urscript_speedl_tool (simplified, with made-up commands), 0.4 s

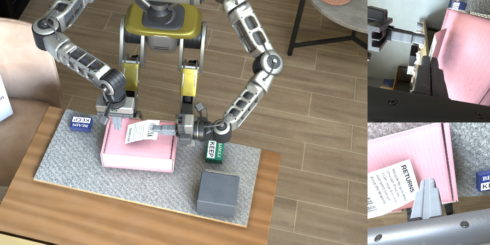R -174 1442 1091, 0 100 0, -100 0 9, 0. L -50 1452 1083, -99 10 9, 10 99 0, 0. Base. Camera 1587, 2 79 61, 100 -3 0

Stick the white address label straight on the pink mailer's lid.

right: speedl(in_tool([-0.001, -0.019, 0.015, 0.00, 0.00, 0.00]), a=5)
right: rq_move(255)
left: speedl(in_tool([-0.001, 0.016, -0.001, -0.03, -0.02, 0.01]), a=5)
left: rq_move(255)
set_base([0.000, 0.000, 0.000])
